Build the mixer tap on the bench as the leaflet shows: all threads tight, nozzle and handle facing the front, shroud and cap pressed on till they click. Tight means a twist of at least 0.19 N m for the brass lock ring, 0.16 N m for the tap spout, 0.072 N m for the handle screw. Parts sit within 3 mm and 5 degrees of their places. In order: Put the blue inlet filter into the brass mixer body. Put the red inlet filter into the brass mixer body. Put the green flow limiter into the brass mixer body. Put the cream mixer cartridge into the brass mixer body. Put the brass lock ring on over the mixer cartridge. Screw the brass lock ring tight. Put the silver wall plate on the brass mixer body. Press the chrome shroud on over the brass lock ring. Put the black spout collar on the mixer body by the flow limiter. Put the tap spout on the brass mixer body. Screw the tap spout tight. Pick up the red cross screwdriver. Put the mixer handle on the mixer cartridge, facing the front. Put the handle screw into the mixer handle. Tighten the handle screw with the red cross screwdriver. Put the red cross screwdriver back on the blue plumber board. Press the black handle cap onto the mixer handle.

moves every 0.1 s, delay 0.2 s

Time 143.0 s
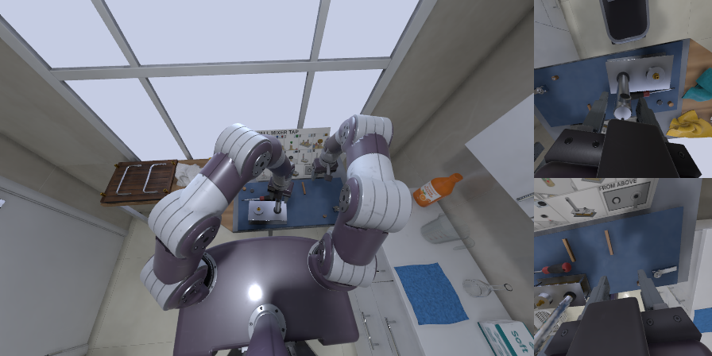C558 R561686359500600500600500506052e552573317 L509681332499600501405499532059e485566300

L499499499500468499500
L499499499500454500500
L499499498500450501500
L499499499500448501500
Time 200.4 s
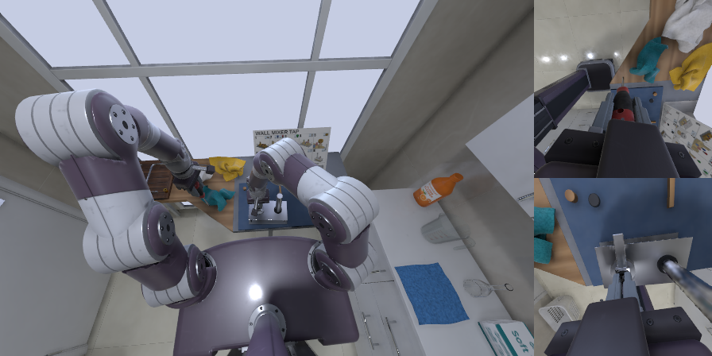C558 R488703331500600500600500506007e506583307 L429655328500600500520500598033e439541288

hold
hold
R501499499500500500515
R501499499500500500508
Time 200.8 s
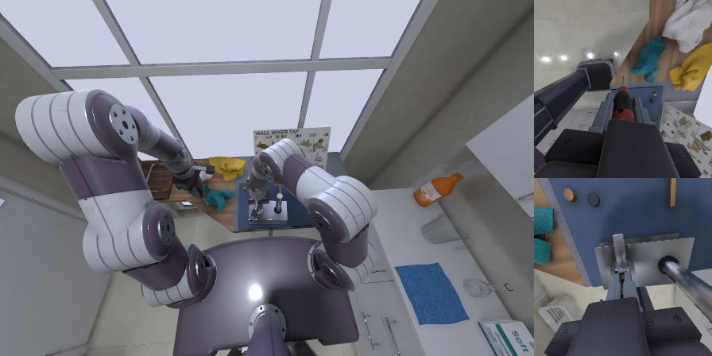C558 R488704331500600500600500506007e506583307 L429655328500600500520500598033e439541288

hold
hold
hold
hold
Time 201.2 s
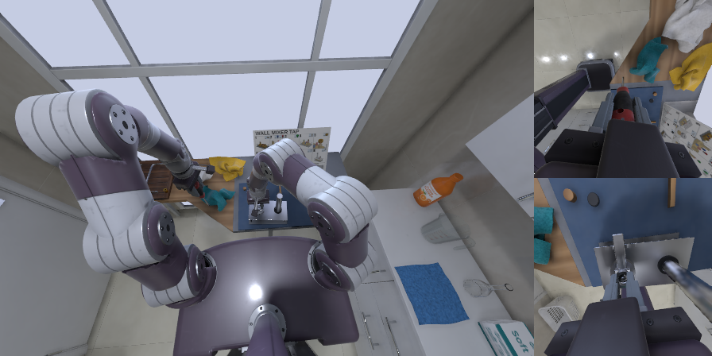C558 R488703331500600500600500506015e506583307 L429655328500600500520500598033e439541288

R501498500
R502489500500497501500
R504480502500493501500 L503499499
R510479506499483503500 L512499499
R516482510498472505500 L524499500
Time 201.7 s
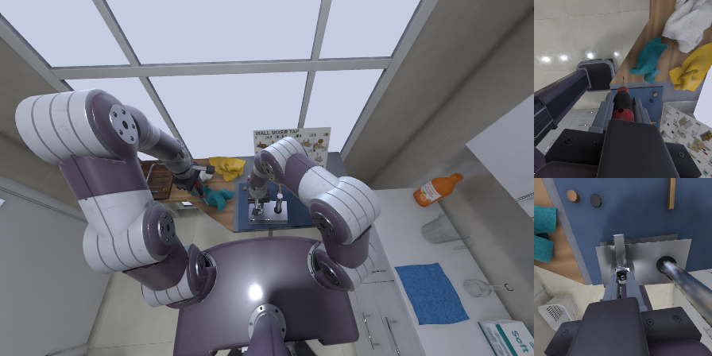C558 R489699331499600500599501511015e508579306 L429655328500600500520500598033e439541288

R520487513498466506500 L539499501
R521491515498464507500 L551499502500499500500
R521492515499463507500 L557499503
R520493514501462508500 L559500503
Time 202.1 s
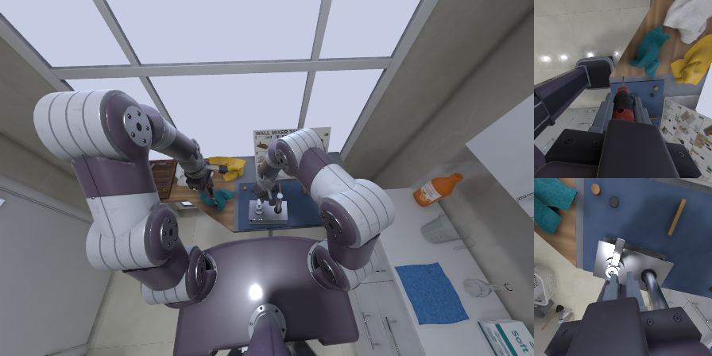C558 R496693337490599494582511556015e517576309 L444655329499600500519500598033e447541289

R519494513502462509500 L559501502
R520494513502463509500 L558502501500499498500
R520494514503464510500 L555504502
R519494514504464510500 L549506502
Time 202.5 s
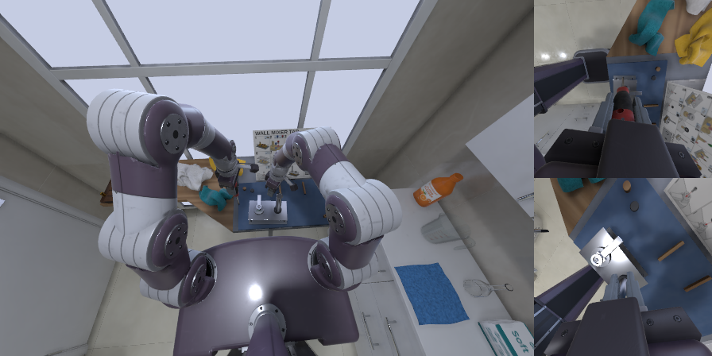C558 R505690344481597487536519591015e526577312 L470656331499600500518500598033e459543290

R519494514506464511500 L534509501
R519493514506464512500 L519511500500500499500
R518493513506466512500 L507507499
R516495512507469511500e514503516 Le502501502
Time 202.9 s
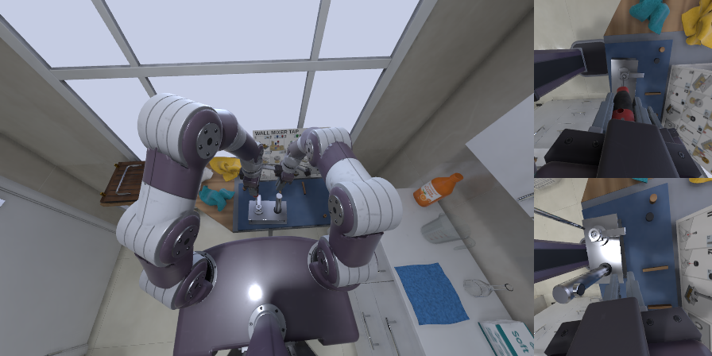C558 R513687350472594481479513597015e534581316 L485660332499600500518500598033e467547294

R512496509506477508500e510500515 L499499499
R507497505504485505500e507500511 Le500500501
R503498502502493503500
hold
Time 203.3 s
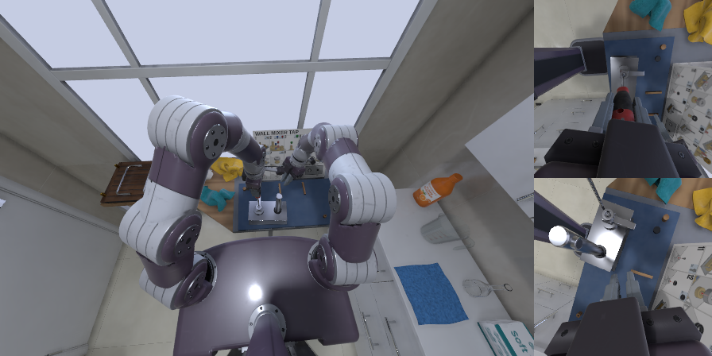C558 R519687355467592477445501583015e539582321 L486662332500600500518500598033e468548294

hold
hold
hold
hold
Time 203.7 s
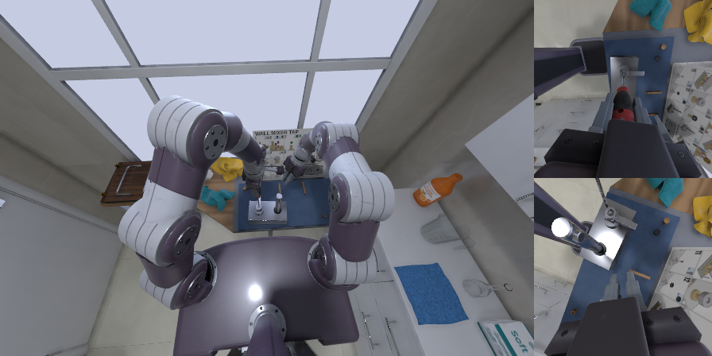C558 R519686355466591477444500583015e540582322 L486662332500600500518500598033e468548294

R498499499 L499499499
hold
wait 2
R500500498500500500533 L499499499
hold
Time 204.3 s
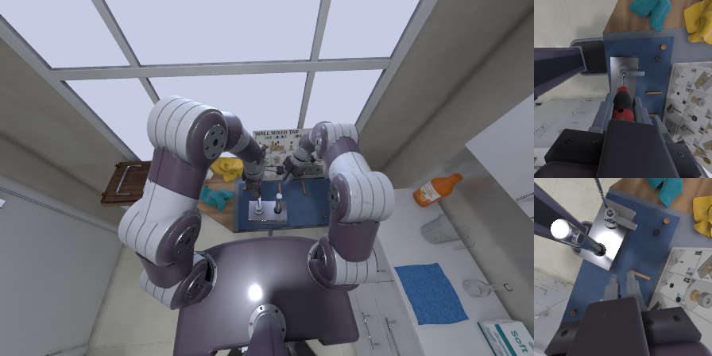C558 R519686355466591477444500583015e539582322 L486662332500600500518500598033e468548294

R499499499
hold
hold
hold
hold
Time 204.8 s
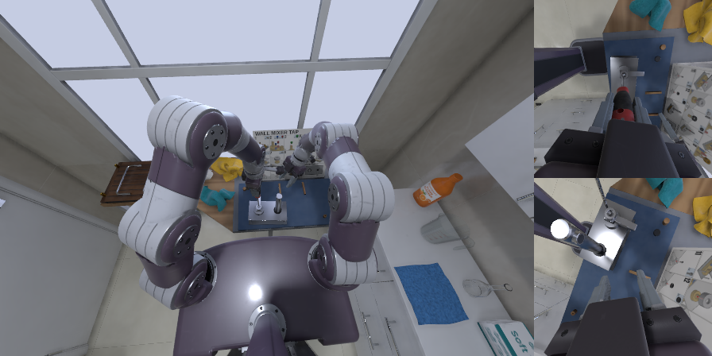C558 R519686355466591477444500583048e539582322 L486662332500600500518500598033e468548294

L500500500
L500502501
L500503500
L499503499
L499503499
L499504498
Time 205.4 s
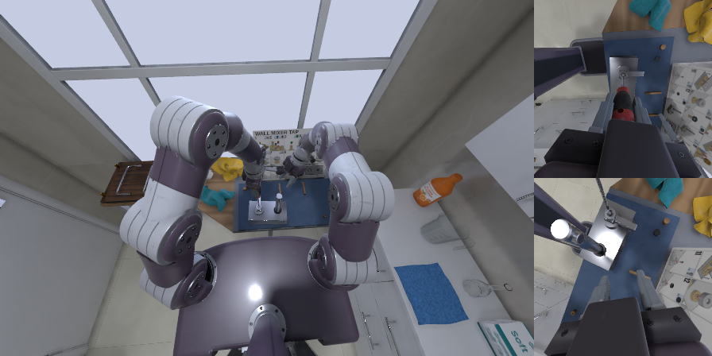C558 R519686355466591477444500583048e539582322 L486663332500600500518500598033e468549295

L500504498
L500503499
L499503500
L499503499
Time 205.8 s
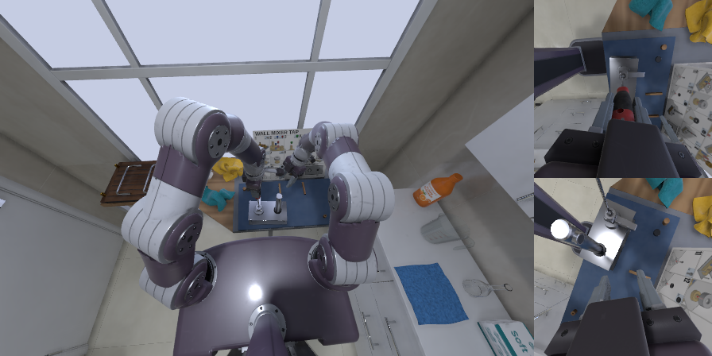C558 R519686355466591477444500583048e539582322 L486665332500600500518500598033e469550297

L500503499
L500503499
L499504498
L500499499500500500500
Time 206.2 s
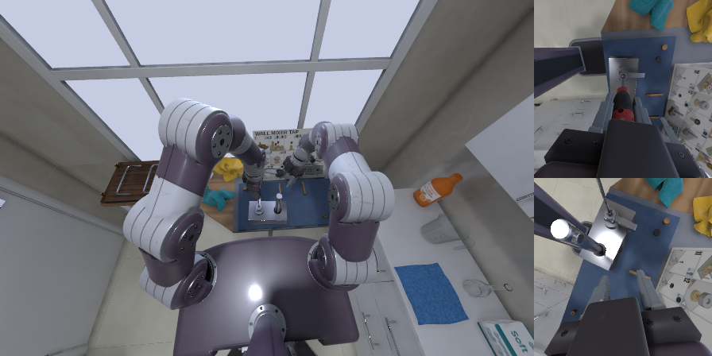C558 R519686355466591477444500583048e539582322 L486667332500600500518500598033e469551298

L500499499
hold
hold
hold
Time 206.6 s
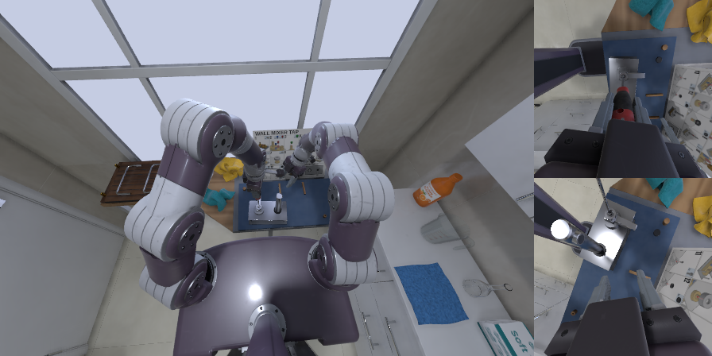C558 R519687355466591477444500583048e539582322 L486667333499600500518501598033e469552298

hold
hold
L499500499
L499501499500503499500
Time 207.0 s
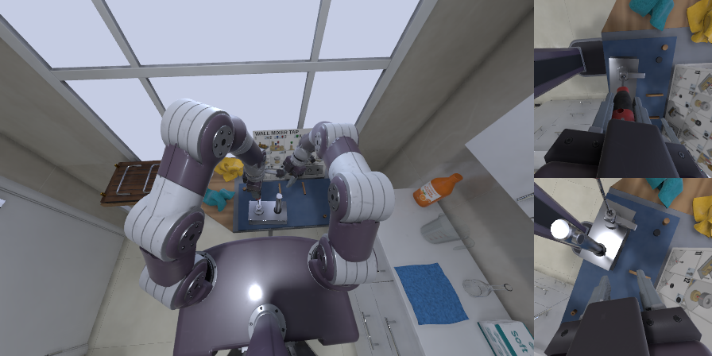C558 R519686355466591477444500583048e539582322 L486667332499600500518500598033e470552298

L499501499500521499500
L500501498501541499500
L500501498501550499500
L500501499500551500500
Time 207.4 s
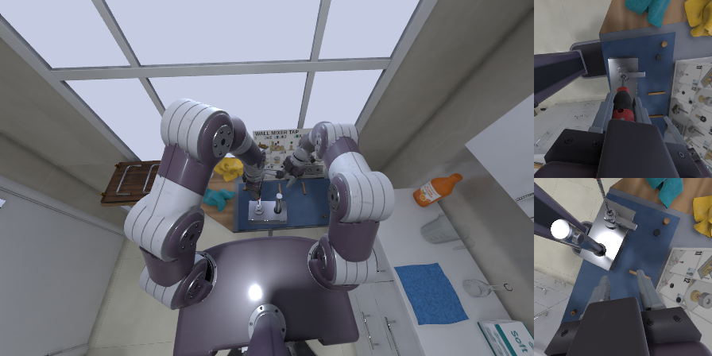C558 R519686355466591477444500583048e539582322 L486667333500600500540500592033e469552298

L500501499500551500500
L499501499500551500500
L499501498500551500500
L499501498500551500500
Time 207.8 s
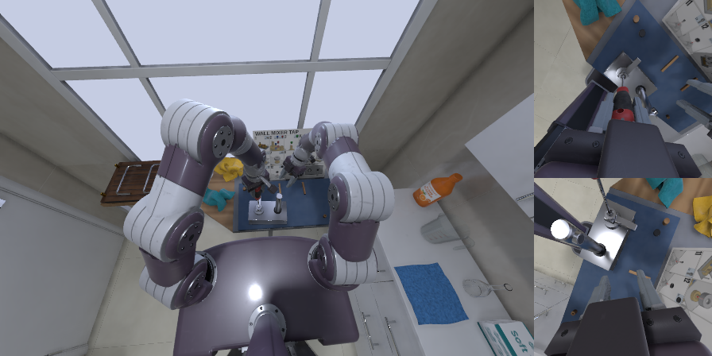C558 R519686355466591477444500583048e539582322 L486667333500600500593500537033e469552298

L499501498500551500500
L499501499500551500500
L499501499500551500500
L499501498500551500500
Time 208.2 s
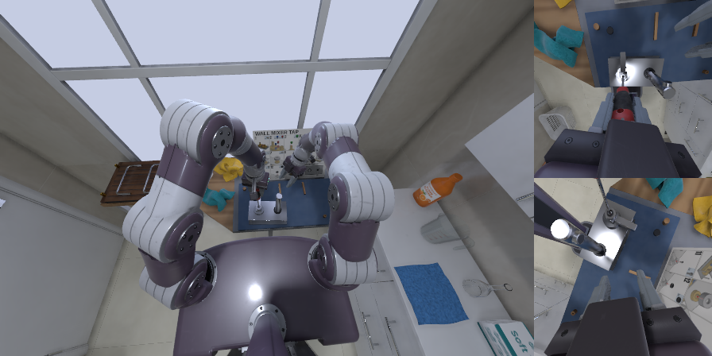C558 R519686355466591477444500583048e539582322 L486667333500600500592500460033e469552298

L498501498500551500500
L498501499500551500500
L499501499501551501500
L499502498501551501500
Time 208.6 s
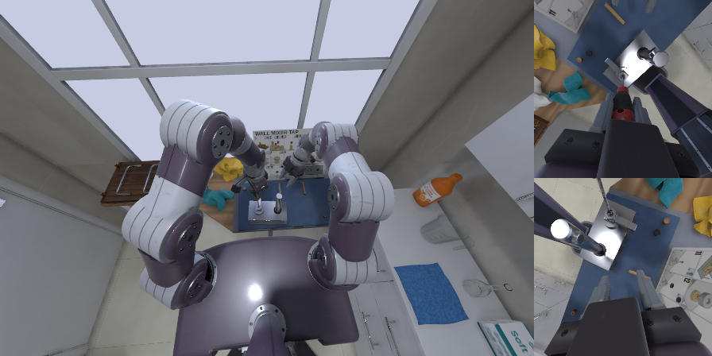C558 R519686355466591477444500583048e539582322 L486667333501600500537499407033e469552298

L498502499501551500500
L498502499501551500500
L499502499501551500500
L499502499501551500500
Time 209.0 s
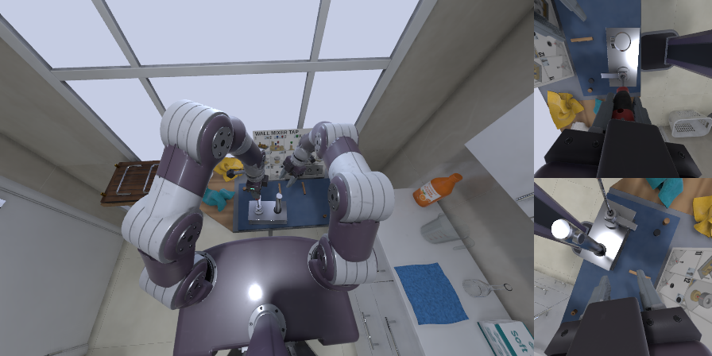C558 R519686355466591477444500583048e539582322 L486667333501600499460500408033e469552298

L499502500501551500500
L499502500501551500500
L499502499502551500500
L499502499502548500500
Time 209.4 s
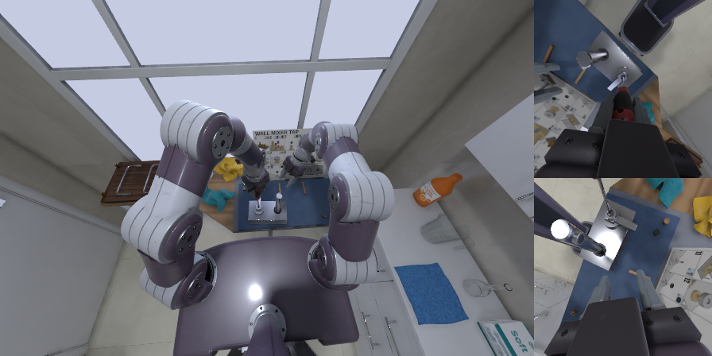C558 R519686355466591477444500583048e539582322 L486667333500600499407500463033e469552298

L499502500501530500500
hold
hold
hold
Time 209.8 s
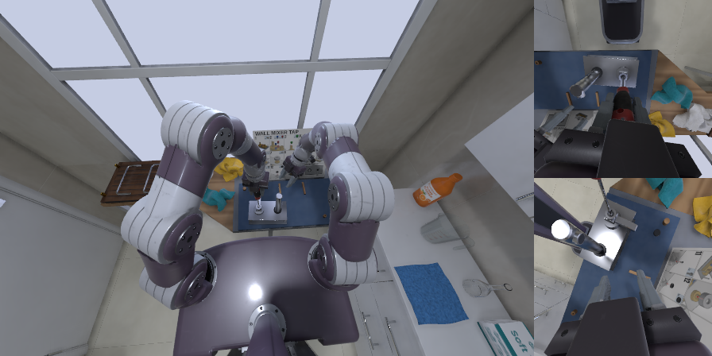C558 R519686355466591477444500583048e539582322 L486667333500600499402500517033e469552298

L499498499
L499495499501497500500
L499494500501479500500
L499497499501459500500
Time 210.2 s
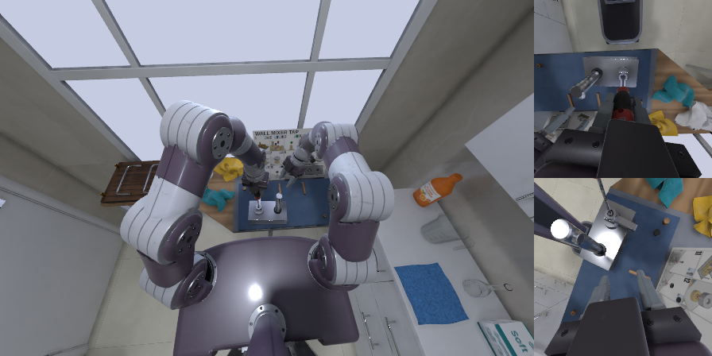C558 R519686355466591477444500583048e539582322 L486667332500600499401500515033e469552297

L500499498500451500500
L500499498500450500500
L499499499500450500500
L499499499499449500500
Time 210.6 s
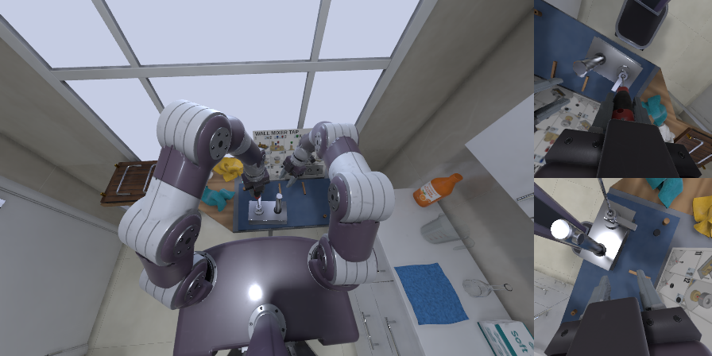C558 R519686355466591477444500583048e539582322 L486666332500600500414500448033e469551296

L499499499499449501500
L500499499500450501500
L500499498500450500500
L499499498500450500500
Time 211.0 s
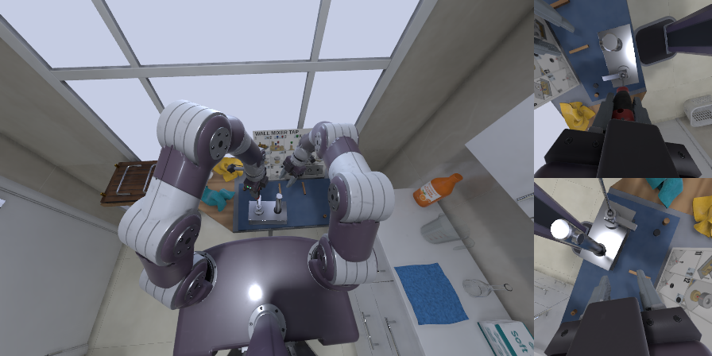C558 R519686355466591477444500583048e539582322 L486666332500600500476500403033e469551296

L499499499500449500500
L500499499500449500500
L500499499500450500500
L500499499500450500500
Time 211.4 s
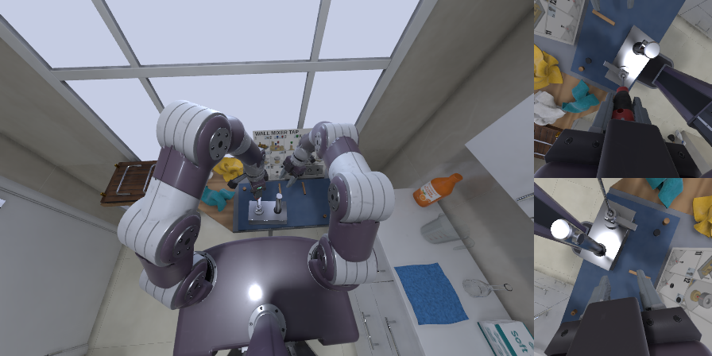C558 R519686355466591477444500583048e539582322 L486666332500600500552500415033e469551296

L499499499500449500500
L499499499500449500500
L500499499500450500500
L500499498500450500500
